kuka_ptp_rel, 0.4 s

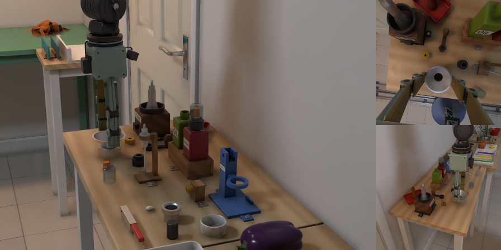R joints -21 38 119 0 23 21, 648 238 65, 0 0 -100, 0 -100 0, 86. Torso joints 160. Camera 334 -1184 629, 33 88 -35, 94 -35 1

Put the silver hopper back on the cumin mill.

PTP_REL {A1 -0.22, A2 -2.66, A3 -1.74, A4 0.03, A5 4.38, A6 0.19}
GRIP(81.1)
